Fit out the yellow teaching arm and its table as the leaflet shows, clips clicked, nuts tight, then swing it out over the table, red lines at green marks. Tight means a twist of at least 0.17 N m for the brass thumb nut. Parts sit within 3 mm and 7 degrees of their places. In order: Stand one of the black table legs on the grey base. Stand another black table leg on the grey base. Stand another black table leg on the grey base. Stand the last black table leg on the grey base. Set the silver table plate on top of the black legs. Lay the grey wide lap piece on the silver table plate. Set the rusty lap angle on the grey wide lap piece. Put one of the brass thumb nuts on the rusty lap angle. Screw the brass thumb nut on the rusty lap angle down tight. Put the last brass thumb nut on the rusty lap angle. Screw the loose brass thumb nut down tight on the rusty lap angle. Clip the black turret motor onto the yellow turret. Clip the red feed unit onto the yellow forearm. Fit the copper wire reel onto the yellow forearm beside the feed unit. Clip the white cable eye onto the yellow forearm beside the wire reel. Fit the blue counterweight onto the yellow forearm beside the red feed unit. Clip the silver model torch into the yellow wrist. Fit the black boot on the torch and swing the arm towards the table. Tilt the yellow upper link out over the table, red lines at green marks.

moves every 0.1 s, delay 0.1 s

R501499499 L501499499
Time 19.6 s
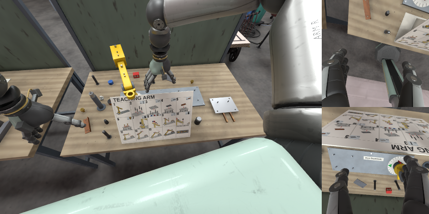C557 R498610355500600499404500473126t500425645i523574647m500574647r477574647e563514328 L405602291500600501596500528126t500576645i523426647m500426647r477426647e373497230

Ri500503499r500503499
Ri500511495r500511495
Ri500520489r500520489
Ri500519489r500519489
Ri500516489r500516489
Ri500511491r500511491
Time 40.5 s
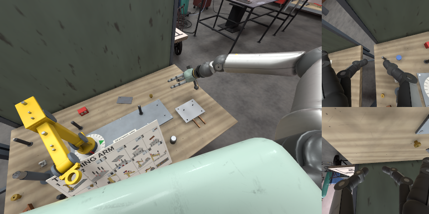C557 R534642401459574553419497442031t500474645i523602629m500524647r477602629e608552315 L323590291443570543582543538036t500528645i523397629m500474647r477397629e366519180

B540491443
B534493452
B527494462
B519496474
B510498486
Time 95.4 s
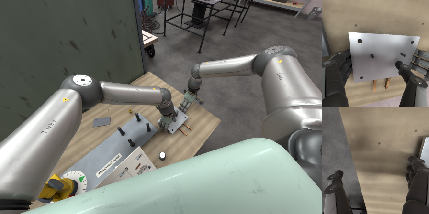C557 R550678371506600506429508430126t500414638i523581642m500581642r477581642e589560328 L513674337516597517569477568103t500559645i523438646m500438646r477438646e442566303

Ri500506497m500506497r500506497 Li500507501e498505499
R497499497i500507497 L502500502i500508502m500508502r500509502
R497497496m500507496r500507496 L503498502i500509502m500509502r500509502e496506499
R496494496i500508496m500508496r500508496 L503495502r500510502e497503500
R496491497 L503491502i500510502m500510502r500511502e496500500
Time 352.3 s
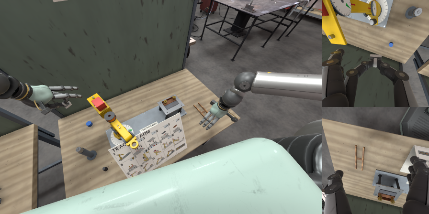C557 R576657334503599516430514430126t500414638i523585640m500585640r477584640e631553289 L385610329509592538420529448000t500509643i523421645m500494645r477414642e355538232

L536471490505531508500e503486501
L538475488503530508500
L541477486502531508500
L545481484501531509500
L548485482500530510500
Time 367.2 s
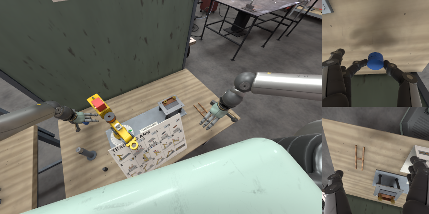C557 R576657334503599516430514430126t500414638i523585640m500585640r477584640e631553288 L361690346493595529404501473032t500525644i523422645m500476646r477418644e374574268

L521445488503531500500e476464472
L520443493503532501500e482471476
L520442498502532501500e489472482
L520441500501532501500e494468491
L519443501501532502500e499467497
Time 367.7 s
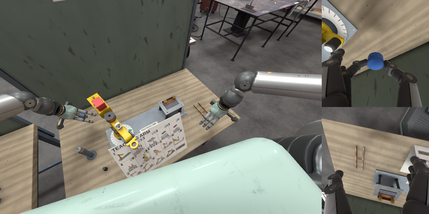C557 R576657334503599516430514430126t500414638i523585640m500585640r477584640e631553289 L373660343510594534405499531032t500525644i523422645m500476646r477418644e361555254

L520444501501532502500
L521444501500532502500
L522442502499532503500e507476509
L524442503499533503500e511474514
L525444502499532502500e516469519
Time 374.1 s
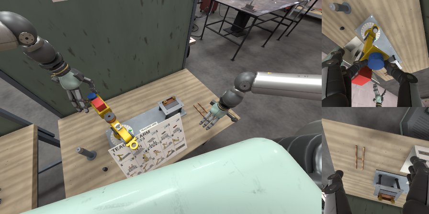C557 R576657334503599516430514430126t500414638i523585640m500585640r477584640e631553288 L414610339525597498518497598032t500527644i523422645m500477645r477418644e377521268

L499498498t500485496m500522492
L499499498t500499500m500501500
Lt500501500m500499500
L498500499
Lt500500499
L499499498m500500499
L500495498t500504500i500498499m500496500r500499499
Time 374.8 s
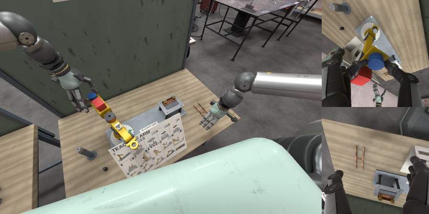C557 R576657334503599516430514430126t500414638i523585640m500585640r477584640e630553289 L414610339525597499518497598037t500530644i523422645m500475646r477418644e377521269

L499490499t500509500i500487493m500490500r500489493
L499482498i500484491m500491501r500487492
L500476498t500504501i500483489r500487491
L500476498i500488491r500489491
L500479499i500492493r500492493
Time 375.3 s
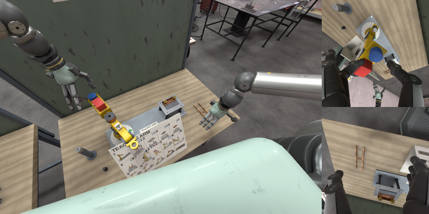C557 R576657334503599516430514430126t500414638i523585640m500585640r477584640e631553289 L414602339525597499518496598054t500537645i523404635m500466646r477405636e377518267

L499489499i500495496r500494495e506492501
hold
hold
hold
hold
hold
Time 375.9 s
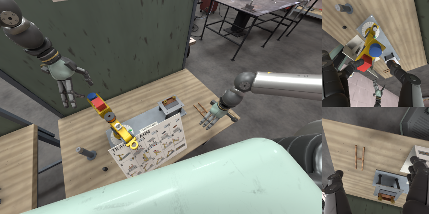C557 R576657334503599516430514430126t500414638i523585640m500585640r477584640e631553289 L414598339525597499518497598054t500537645i523398630m500465646r477398629e379514267

hold
L499500497i500500499
hold
Li500499499
hold
Li500497498
L500499495502499498500t500496499i500497497m500503500
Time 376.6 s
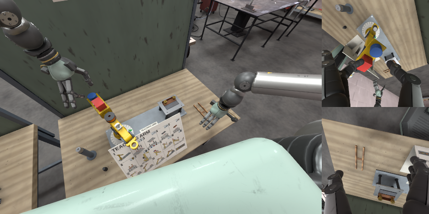C557 R576657334503599516430514430126t500414638i523585640m500585640r477584640e631553289 L414598339525597499518497598054t500537645i523400631m500465646r477398629e378514266

L500499489507498494500i500499499m500506499
L497502481512497490500t500486497i500502502m500520495r500504503e464517457
L493507474517496485500t500498500i500499499m500501500r500499500e456530439
L491513469520495484500i500499499
L487519464521495486500
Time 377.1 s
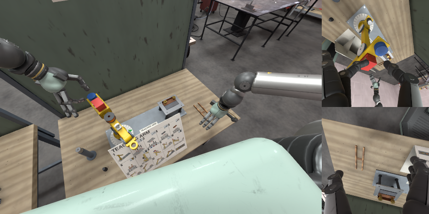C557 R576657334503599516430513430126t500414638i523585640m500585640r477584640e630553289 L413600331541589520511474596037t500529644i523399630m500475645r477398630e364522248

L483522462520495490500i500497498
L480526462516497499500
L476531461511499507500i500499499
L474534464504501515500
L473536467498503522500
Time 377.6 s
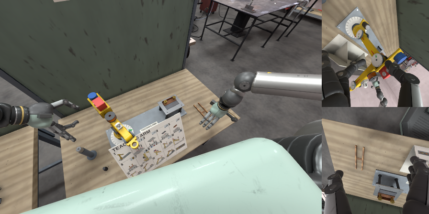C557 R576657335503599516430514430126t500414638i523585640m500585640r477584640e631553290 L402615312542578546505447584045t500532645i523397629m500469646r477397629e353548208

L474537471492506526500
L476537476489507527500
L479538480487508527500
L481539481486509527500e497491549
L484540484486508525500e500495556
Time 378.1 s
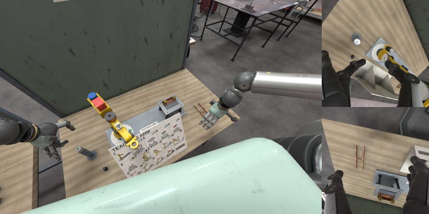C557 R576657335503599516430514430126t500414638i523585640m500585640r477584640e631553290 L387637298504596529537472588045t500532645i523398629m500469646r477397629e353549210

L487542487488507521500e503499558
L490538491491505515500e504506546
L493534493495503509500e503512529
L496526494498502504500e502514512
L498518496e501511505
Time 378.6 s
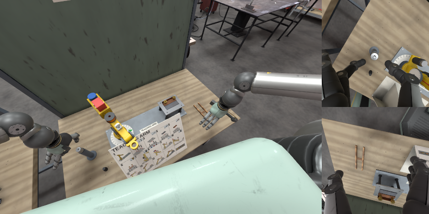C557 R576657334503599516430514430126t500414638i523585640m500585640r477584640e630552289 L381658292478597514551499586045t500532645i523398629m500469646r477397629e354550233

L499509498
L500502499
hold
hold
hold
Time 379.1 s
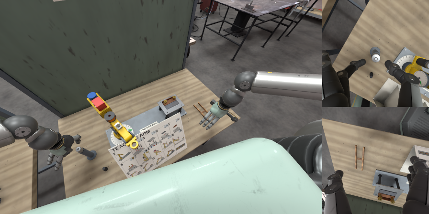C557 R576656335503599516430514430126t500414638i523585640m500585640r477584640e631553289 L380660292478597514551499586045t500532645i523398629m500469646r477397629e354553234

hold
L500499499
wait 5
L501508500500499501500
L501518500t500499500m500501500
L501522500t500495500m500505500
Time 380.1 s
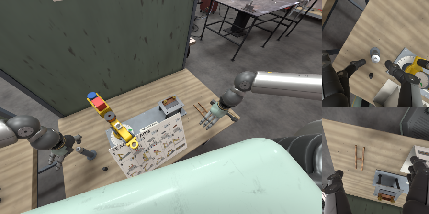C557 R576656335503599516430514430126t500414638i523585640m500585640r477584640e631553290 L380663292477596513550500586045t500532645i523398629m500469646r477397629e355553236

L500521500t500492500m500508500
L501520499t500489500m500510500
L500517498t500488500m500511500e502514501
L500510498t500498499m500504499r500501501e501510499
Lt500489496i500503502m500517494r500504503e501505499
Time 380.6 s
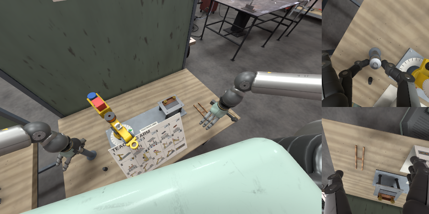C557 R576657334503599516430514430126t500414638i523585640m500585640r477584640e631553289 L380674292477596513550500586025t500522645i523398629m500479647r477397629e356560239

Lt500479491i500506505m500532484r500506505
Lt500473487i500506505m500539478r500506505
Lt500476489i500506505m500535481r500506505
L500498499t500480492i500506505m500528487r500506505
L500492499t500487496i500507505m500519493r500507505
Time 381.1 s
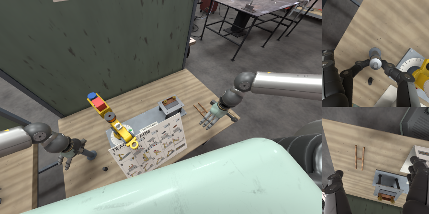C557 R576657334503599516430514430126t500414638i523585640m500585640r477584640e631553289 L381675292477596513550500586021t500520644i523405635m500482645r477405635e356561238

L500485499t500488496i500507504m500518493r500507504
L500475499i500505503r500506504
L500467499i500506503r500506504
L500462500500500501500i500507504r500506503
L500462500t500484494m500523490r500503501e499484497
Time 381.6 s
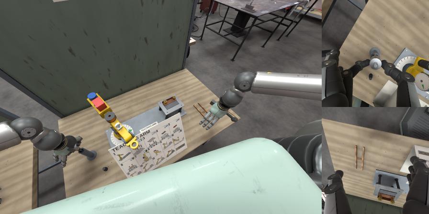C557 R576657334503599516430514430126t500414638i523585640m500585640r477584640e631553289 L381662292477596514550500586022t500521644i523415642m500481646r477414642e355557235

L500462500t500482493i500505502m500527488r500501500e499481498
L500463499t500479491m500531485r500503501e499484497
L500466499t500476490i500502501m500534482r500504502e500488496
L500471499t500474488i500502501m500537479r500505502e500490497
L500484499t500473487m500539477
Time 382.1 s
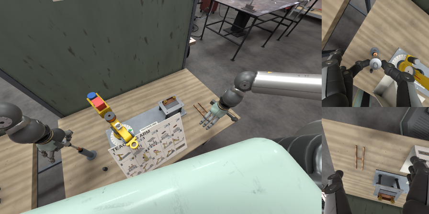C557 R576656334503599516430514430126t500414638i523585640m500585640r477584640e631552289 L380642292477596514550500586021t500520644i523421645m500482646r477420644e354548231

L500494499t500475489m500536480
Lt500481492i500503501m500528486r500503501
Lt500487495i500504501m500520492r500504502
L501498499500499500500t500488496i500502501m500518493r500502501
L505491501500494500500i500499500m500519493r500499500e503491513
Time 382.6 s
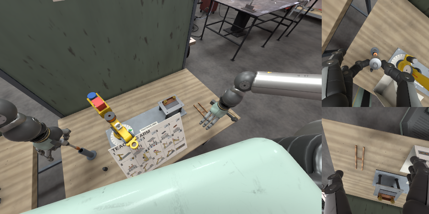C557 R576656335503599516430514430126t500414638i523585640m500585640r477584640e631553289 L381640292477596513550500587021t500520644i523425646m500481646r477425646e354547230

L512483503499488500500t500488496e507480527
L522477504498479501500t500486495i500498499m500521491r500498499e514470544
L531473504497472502500e522459554
L535470501497469502500t500484494m500525489e529454551
L538468497498468502500t500481492m500529486e536449544
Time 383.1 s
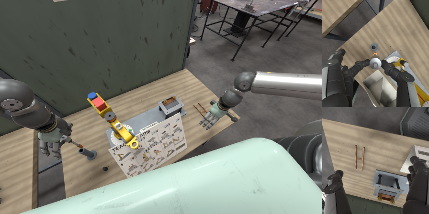C557 R576657334503599516430514430126t500414638i523585640m500585640r477584640e631553289 L391629294473596502517503599022t500520644i523423645m500481646r477423645e360535247

L538470493499467502500t500478490m500533483e539449535
L538470491499467502500t500475489m500536480e541451526
L538470491499467501500t500473487m500539477e542453518
L537472491499468501500e535463511
L537472491499469501500e524478507
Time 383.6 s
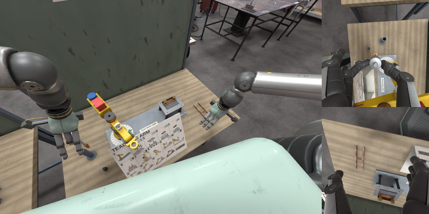C557 R576657334503599516430514430126t500414638i523585640m500585640r477584640e630553289 L412613291473595484456503590020t500520644i523423645m500482646r477423645e380507263

L539472491500468501500e521481503
L538473491500468501500e519480499
L539473490500468501500e512485497
L540472490501468501500e506493497
L542471490502467501500e502496497
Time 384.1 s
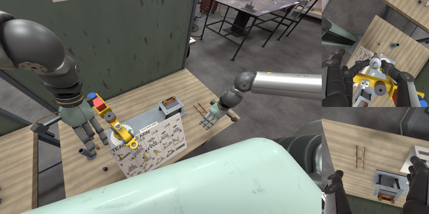C557 R576657334503599516430514430126t500414638i523585640m500585640r477584640e630553289 L433598286484595472413500549020t500520644i523423645m500482646r477423645e391496264

L543472491502467500500e500498498
L543473492502469499500e500499500
L545474494502469499500e500501502
L544477496502471498500
L539485501503475498500e501510512
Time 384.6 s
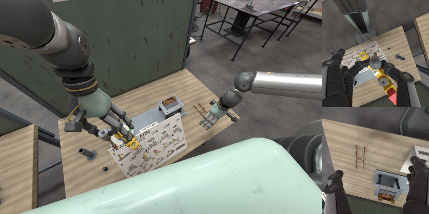C557 R576657334503599516430514430126t500414638i523585640m500585640r477584640e630552289 L458583282501596472400498490020t500519644i523423645m500482646r477423645e393494263

L530494506503481498500
L518503507502488498500
L508508505501494498500
L502506501t500476489m500537479
L499502499500499499500t500482493i500502501m500529486r500502501
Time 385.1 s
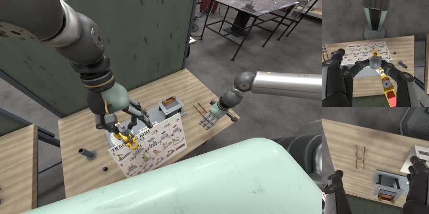C557 R576657334503599516430514430126t500414638i523585640m500585640r477584640e630553289 L470583285510597476406501466020t500520644i523423645m500482646r477423645e394498268

Lt500488496i500504501m500520492r500503501
Lt500489496i500502501m500519492r500502501
Li500499500r500499500
hold
L499499498
hold
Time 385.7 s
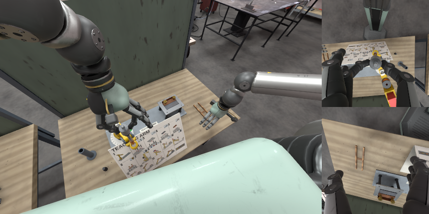C557 R576657334503599516430514430126t500414638i523585640m500585640r477584640e630553289 L470583285510597476406501465021t500521644i523423646m500481646r477423646e393499269

hold
hold
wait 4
L499505498
L499511497501500501500
L499514497
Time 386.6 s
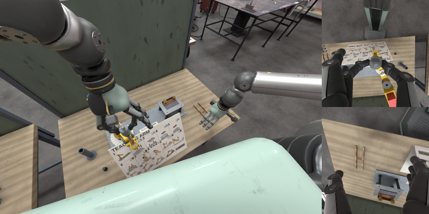C557 R576657334503599516430514430126t500414638i523585640m500585640r477584640e630553289 L470585285510597476406501465021t500521644i523423646m500481646r477423646e393499269

L499514498
L499519498
L499524498
L499528498e502512512
L499529498t500486495i500499499m500521491r500499499e502512512
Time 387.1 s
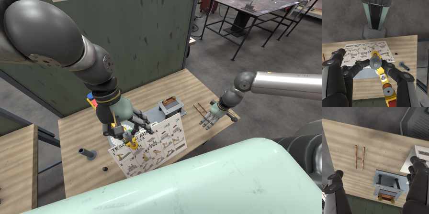C557 R576657334503599516430514430126t500414638i523585640m500585640r477584640e630553289 L470596285509597477406500465021t500521644i523423646m500481646r477423646e394504274

L499526498
L499522498t500484494m500525489
L499512498t500481492m500529486
Lt500482493m500528487
Lt500485494i500501501m500523490r500501501
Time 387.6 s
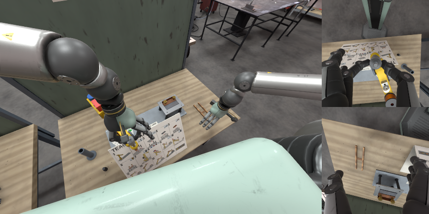C557 R576657334503599516430514430126t500414638i523585640m500585640r477584640e630553289 L469607284509597477406500465021t500520644i523422645m500482646r477422645e395510279

Lt500488496m500519493
hold
hold
Lm500519492
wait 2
L499505499501500499500
L499510500502500499500
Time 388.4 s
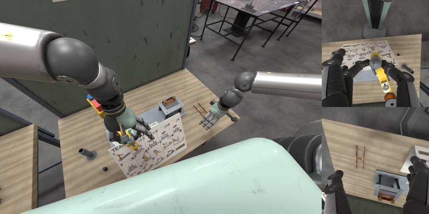C557 R576657334503599516430514430126t500414638i523585640m500585640r477584640e630553289 L469607285509597477406500465022t500521644i523423646m500481646r477423646e395510279

L499509500
L499505500
L499505499
L499506498
L499505498
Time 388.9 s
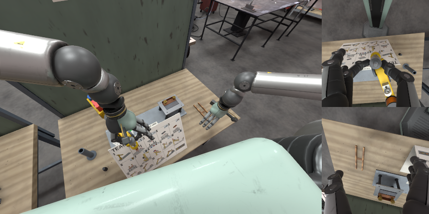C557 R576657334503599516430514430126t500414638i523585640m500585640r477584640e630553289 L469611285510597478406502465022t500521645i523423646m500481646r477423646e395513281

L500505498
L500505498
L499504498
L499502499
hold
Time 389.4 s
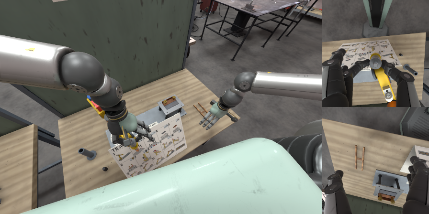C557 R576657334503599516430514430126t500414638i523585640m500585640r477584640e630553289 L469615285510597478406502465022t500521645i523423646m500481646r477423646e395515282

hold
L499504498
L499508498
L499509498
L499508499e502503503
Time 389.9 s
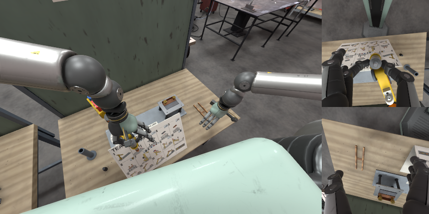C557 R576657334503599516430514430126t500414638i523585640m500585640r477584640e630553289 L469617285510597478406502465022t500521645i523423646m500481646r477423646e395516283

L499509499t500486495i500499499m500521491r500499499e502503503
L499511498t500484493m500525489e502506505
L499509498t500481492m500528487e501506504
Lt500479491m500531485e501504503
Lt500476489m500535481
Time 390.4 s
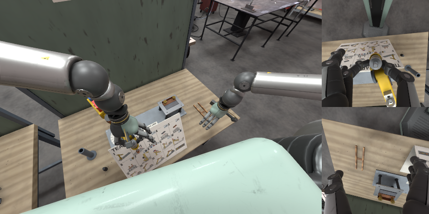C557 R576657335503599516430514430126t500414638i523585640m500585640r477584640e630553290 L469620286510597479406502465020t500520644i523423645m500482645r477423645e396518285

Lt500474487m500538478
hold
Lt500474488
L498503498
L498499498
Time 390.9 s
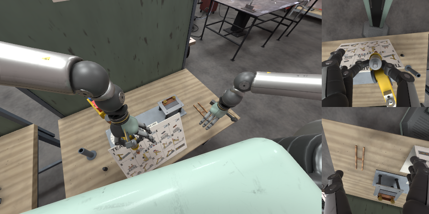C557 R576657335503599516430514430126t500414638i523585640m500585640r477584640e630553290 L469620286510597478406502465019t500519643i523422645m500482645r477422645e396518285

L498495498
L498492499
L498490499
L498492498t500476489m500535481
L499494498t500481492i500501501m500529486r500501501
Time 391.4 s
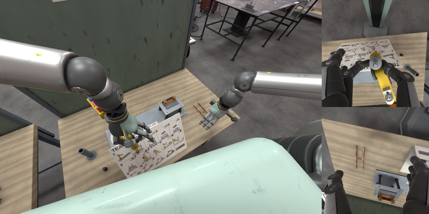C557 R576657334503599516430514430126t500414638i523585640m500585640r477584640e630553289 L469617285510597478406502465019t500519644i523422645m500483645r477422645e395516283

Lt500478490m500533483
Lt500479491m500532484
Lt500485494i500503501m500524490r500503501
Lt500489497i500502501m500517494
Li500501500r500501500
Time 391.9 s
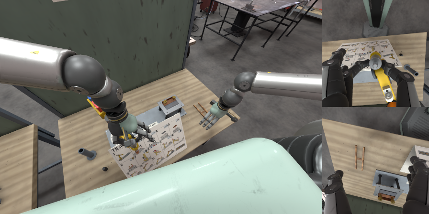C557 R576657334503599516430514430126t500414638i523585640m500585640r477584640e630553289 L469616285510597479406502465020t500520644i523424646m500482645r477425646e395515283

Lt500489496i500499499m500518493r500498499
hold
hold
hold
hold
L499504499
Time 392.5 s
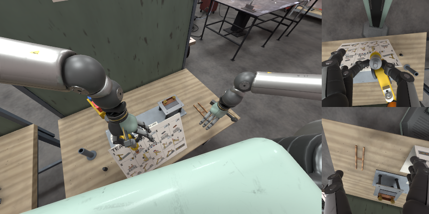C557 R576657334503599516430514430126t500414638i523585640m500585640r477584640e630553289 L469616285510597479406502465020t500520644i523424645m500482646r477424646e395515283

L499509499
L499510499
L498510499
L498511498
L498511499t500486494i500498500m500522491r500499500
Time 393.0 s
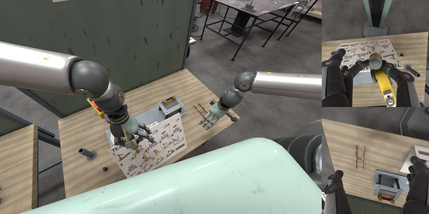C557 R576657334503599516430514430126t500414638i523585640m500585640r477584640e630553289 L469620286510597479406502465019t500519644i523424645m500482645r477424645e396518285

L498509498t500484494m500526489
Lt500481493i500499500m500530486
Lt500479491m500534483
Lt500477489m500537480
Lt500476488m500538478
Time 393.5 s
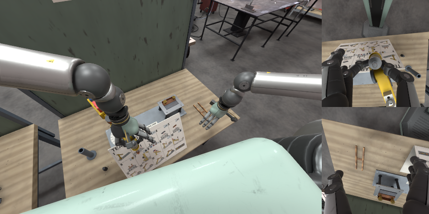C557 R576657335503599516430514430126t500414638i523585640m500585640r477584640e629553290 L469622286510597478406502465018t500518643i523422645m500482645r477422645e395520286

hold
L497504500
L497500500
L498495499
L498491499e500491496
L498489499
L498491498
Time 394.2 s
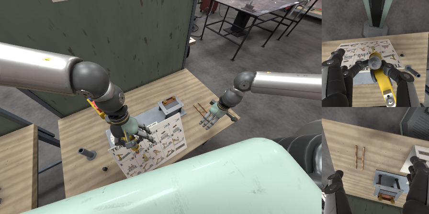C557 R576657334503599516430514430126t500414638i523585640m500585640r477584640e630552289 L469620285510597478406502465018t500518643i523422645m500482645r477422645e396518284

L499493498
hold
Lt500481492i500502500m500532484r500501500
Lt500487495i500503501m500524490r500503501
Lt500491497m500518493
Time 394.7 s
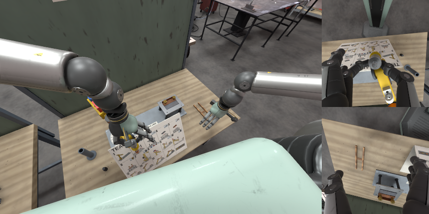C557 R576657334503599516430514430126t500414638i523585640m500585640r477584640e630553289 L469617285510597479406502465018t500518643i523423645m500482645r477423646e395516284

Li500500501r500501500
Li500499500m500518493r500499500
hold
hold
hold
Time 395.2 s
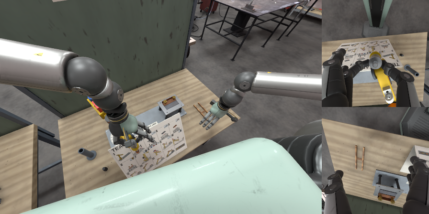C557 R576657334503599516430514430126t500414638i523585640m500585640r477584640e630553289 L469617285510597479406502465019t500519644i523424646m500482645r477423646e395516283

hold
L499503498t500489496i500499499r500499499
L498507498
L498509499
L499509499
L499509499
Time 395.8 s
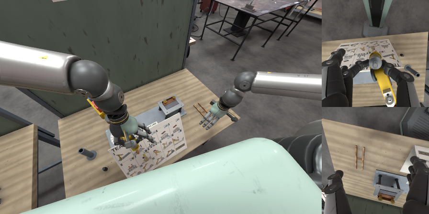C557 R576657334503599516430514430126t500414638i523585640m500585640r477584640e630553289 L469620285510597478406502465019t500519644i523423645m500482645r477423645e396518284

L498510499t500488496m500520493
L498513499t500486495m500524490
L497514500t500484494m500529487
L495512502t500482492m500533484
Lt500482492m500531483
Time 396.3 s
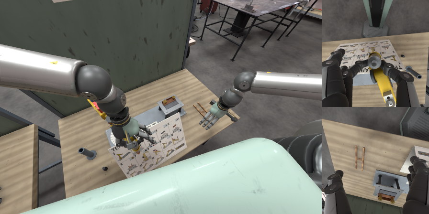C557 R576657335503599516429514430126t500414638i523585640m500585640r477584640e629553291 L469624286510597479406501465012t500515642i523423645m500485644r477422645e396521287

Lt500484493m500524486
Lt500486495m500521488
L501502496t500510506i500475484m500489506r500475484
Lt500509505i500480488r500480488
Li500485491r500484490
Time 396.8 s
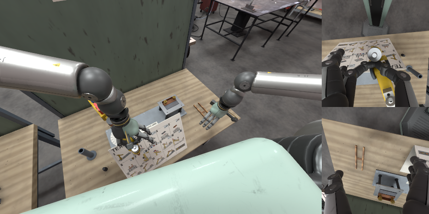C557 R576657334503599516430514430126t500414638i523585640m500585640r477584640e630553289 L469625286510597479406502465000t500508640i523417642m500495642r477416642e396521287

Lt500508504i500492494m500492504r500492494
L498500499t500508504m500492504r500495496
Lt500509504i500497497m500491504
Li500497497m500491503
L498501499t500508503m500492503
